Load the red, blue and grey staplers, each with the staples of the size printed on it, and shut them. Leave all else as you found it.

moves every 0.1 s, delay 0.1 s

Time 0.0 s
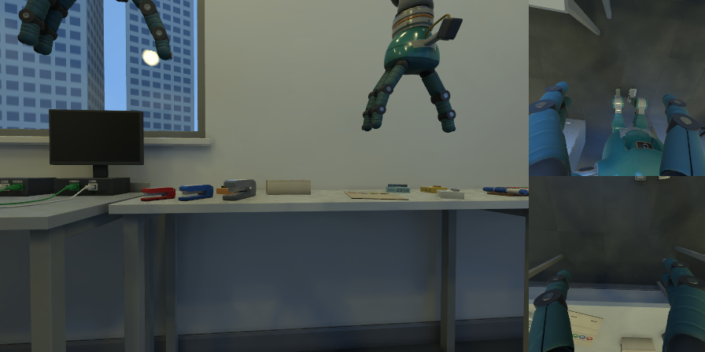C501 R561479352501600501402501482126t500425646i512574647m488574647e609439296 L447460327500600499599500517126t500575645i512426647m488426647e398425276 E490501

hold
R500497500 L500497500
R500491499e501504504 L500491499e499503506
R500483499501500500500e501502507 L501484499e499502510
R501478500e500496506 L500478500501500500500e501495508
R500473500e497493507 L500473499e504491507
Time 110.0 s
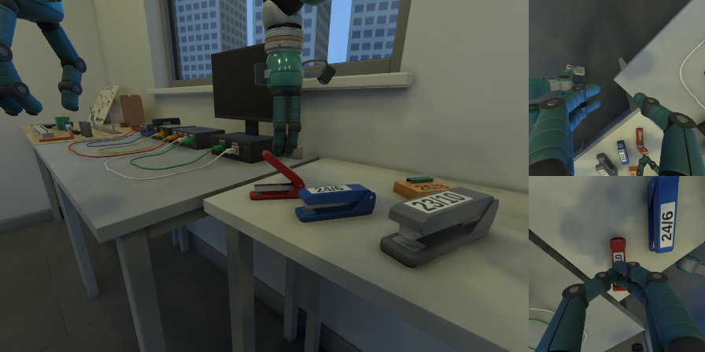C518 R505521353500600500513500401000t500495645i512503646m488504646e554460296 L433501325500600500503500600047t500533645i512469647m488469646e376440277 E512518

R486521498
R491517499
R495511500
hold
hold
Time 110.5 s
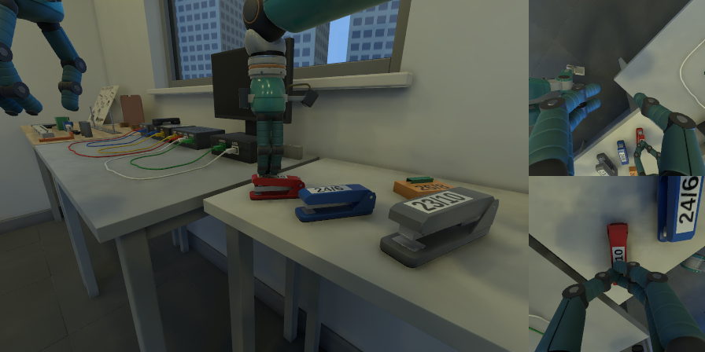C518 R499529352500600500512500401000t500495645i512503646m488504646e548465296 L433501325500600500503500600047t500533645i512469647m488469646e376440277 E512518

hold
R500500500
R500498500m500499500
R502489499t500495501i500505501m500505501
R505478496t500483501i500517501m500517501
R514473485t500477501i500519500m500523501
R523471476t500480500i500521500m500520500e545474498
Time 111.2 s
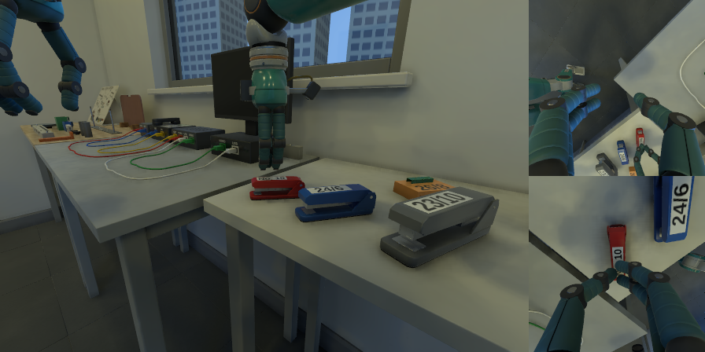C518 R500525352500600500512500401003t500489645i512509647m488510646e551463296 L433501325500600500503500600047t500533645i512469647m488469646e376440277 E512518

R528469472e549474494
R529469471
R529470471
R528471472
R524479475
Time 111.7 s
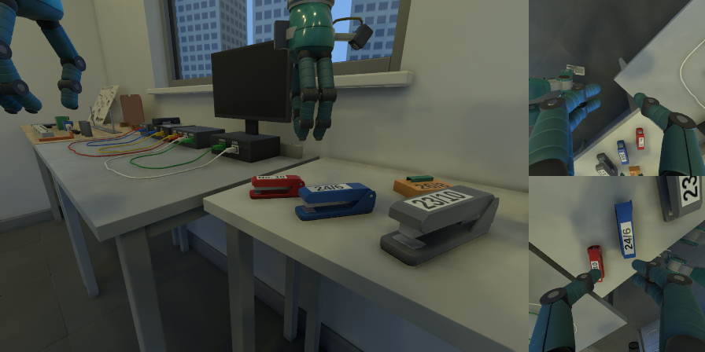C518 R514508338500600501513501401043t500469646i512529647m488529647e575450292 L433500325500600500503500600047t500533645i512469647m488469646e376440277 E512518

R519488480
R510495490
R503499497
R500500500
hold
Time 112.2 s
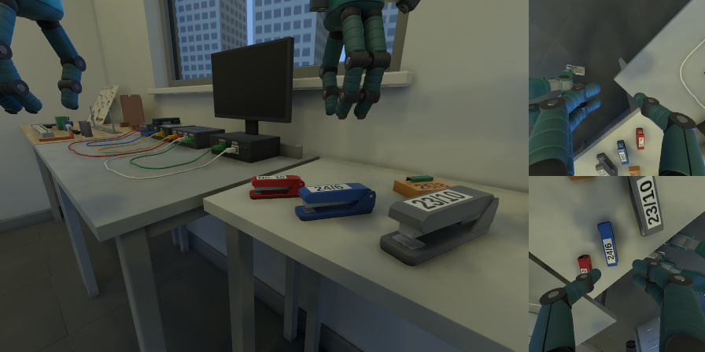C518 R522502329500600501513501401044t500469646i512529647m488529647e586446288 L433500325500600500503500600047t500533645i512469647m488469646e376440277 E512518

hold
hold
hold
hold
hold
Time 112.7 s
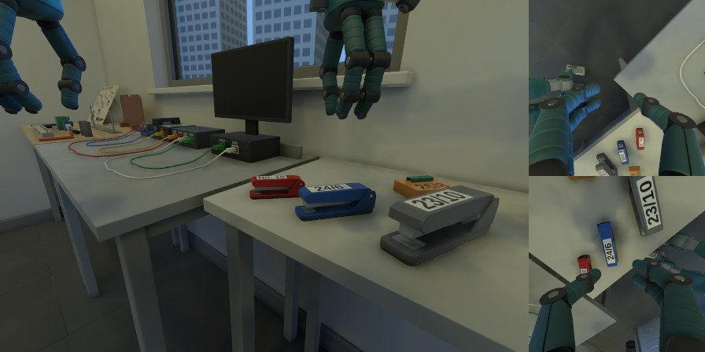C518 R522502329500600501513501401044t500469646i512529647m488529647e586446288 L433500325500600500503500600047t500533645i512469647m488469646e376440277 E512518

hold
hold
hold
hold
hold
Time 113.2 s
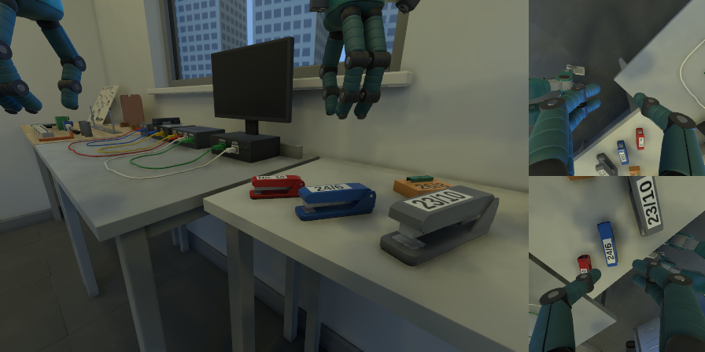C518 R522502329500600501513501401044t500469646i512529647m488529647e586446288 L433500325500600500503500600047t500533645i512469647m488469646e376440277 E512518

done
